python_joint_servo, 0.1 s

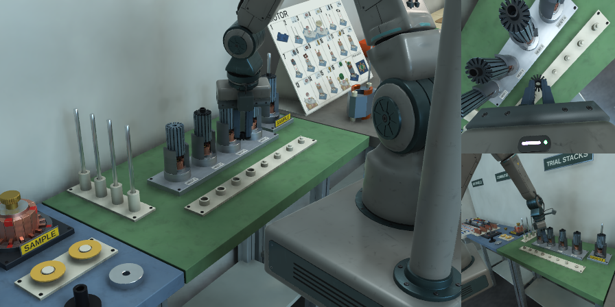R joints 18 30 17 121 -34 25 60, 518 -47 882, 15 -10 -98, -55 -84 0, 13. Torso joints 521. Camera -407 765 1407, 69 -58 -43, -65 -76 -1
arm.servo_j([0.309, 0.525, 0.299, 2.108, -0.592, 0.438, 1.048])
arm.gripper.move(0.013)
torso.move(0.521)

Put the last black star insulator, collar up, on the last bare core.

arm.servo_j([0.245, 0.499, 0.344, 2.039, -0.532, 0.546, 1.073])
arm.gripper.move(0.009)
